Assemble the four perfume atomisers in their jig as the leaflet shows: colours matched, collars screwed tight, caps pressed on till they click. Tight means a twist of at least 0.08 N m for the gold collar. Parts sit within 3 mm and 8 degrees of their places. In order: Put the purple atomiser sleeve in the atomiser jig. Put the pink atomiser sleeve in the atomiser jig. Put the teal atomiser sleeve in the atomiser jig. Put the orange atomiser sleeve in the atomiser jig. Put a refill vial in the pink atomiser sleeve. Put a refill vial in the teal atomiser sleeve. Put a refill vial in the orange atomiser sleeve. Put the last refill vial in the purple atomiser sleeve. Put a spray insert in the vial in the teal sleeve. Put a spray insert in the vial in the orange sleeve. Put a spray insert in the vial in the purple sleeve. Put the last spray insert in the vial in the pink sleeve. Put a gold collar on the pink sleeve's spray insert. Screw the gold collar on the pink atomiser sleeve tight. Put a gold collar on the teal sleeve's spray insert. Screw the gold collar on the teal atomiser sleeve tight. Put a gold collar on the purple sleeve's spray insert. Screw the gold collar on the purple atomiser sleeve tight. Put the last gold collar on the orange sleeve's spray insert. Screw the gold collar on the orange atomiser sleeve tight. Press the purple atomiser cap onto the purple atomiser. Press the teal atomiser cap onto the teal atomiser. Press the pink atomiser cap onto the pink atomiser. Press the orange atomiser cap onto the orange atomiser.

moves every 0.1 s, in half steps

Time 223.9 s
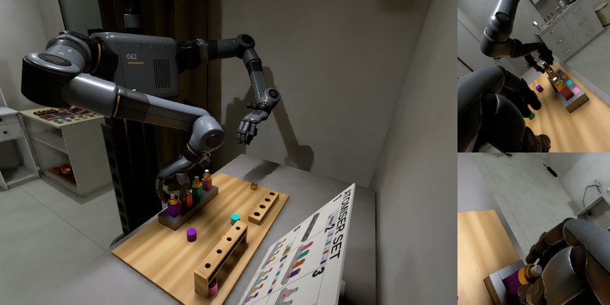C524 R462601386499600499400499496027t517525624i525569625m506568625r487540567e410518368 L518581457481594472550534580035t517480623i526427625m506428624r487460567e517493553

Rt500504500i499495500m500495500
Rt500504500i499495500m500495500
Rt500499500i500499500m500495500
Rt500501500i500498500m500499500
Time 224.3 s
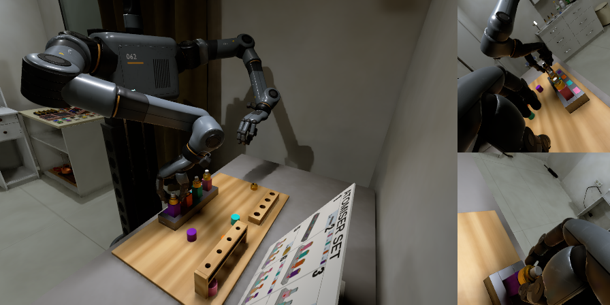C524 R462601386499600498400499496023t516525624i525566625m506563625r487540567e410518368 L518581456481594472550534580035t517480623i526427625m506428624r487460567e517493553

Rt501505499i500497499m500499499r500500499
Rt501510498i500495499m500498499r500500497
Rt501509498
Ri500495499m500497499r500500497
Rt501508498m500496498r500500497
